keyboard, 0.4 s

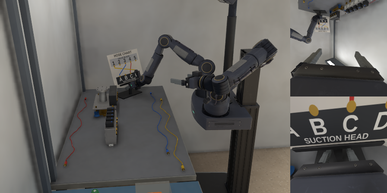R -146 802 2175, -60 50 63, 72 0 69, 50. L 163 454 1336, -66 10 74, -75 -5 -66, 110. Base. Camera 1715, -1 38 93, 100 3 0

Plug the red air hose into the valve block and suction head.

R> d28 r49 s42 k6 q5 j1 L> a4 r1 k1 e1
